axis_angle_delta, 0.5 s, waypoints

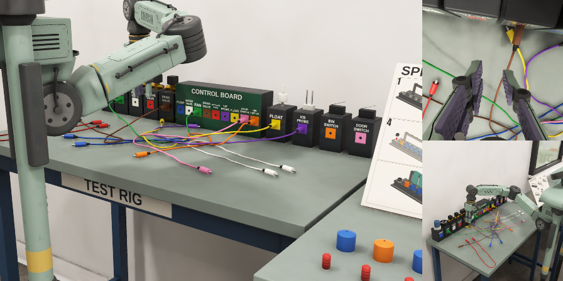R 721 285 108, 8 2 -100, 28 -96 0, 26. Base. Camera -339 -953 394, 72 65 -26, 67 -74 1

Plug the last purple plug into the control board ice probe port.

position: -0.3 -6.8 -3.6; rotation: -0.11 0.19 0.98 3.4; gripper: 2.7
base: -0.1 0.0 0.0
